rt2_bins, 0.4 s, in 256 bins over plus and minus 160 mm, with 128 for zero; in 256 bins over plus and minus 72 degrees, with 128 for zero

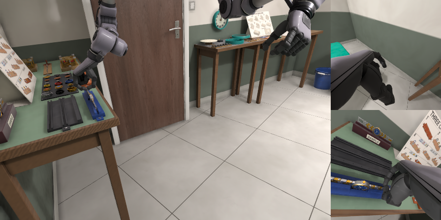R 235 -447 905, 0 0 -100, -19 -98 0, 0, tips 15 39 108, 21 50 110, 5 44 69, -11 41 61, -27 38 55. L 608 106 1057, -28 -57 -77, -93 36 7, 32, tips 15 -14 109, 24 -79 111, 5 -43 74, -11 -40 66, -27 -38 59. Base. Camera 1073 -353 1197, -85 25 -47, 31 95 -6

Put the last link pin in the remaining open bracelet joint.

0 128 128 126 129 128 128 254 128 128 128 128 128 128 128 128 128 128 128 128 128 128 128 128 128 128 128 128 128 169 128 128 128 128 128 128 128 128 128 128 128 128 128 128 128 128 128 128
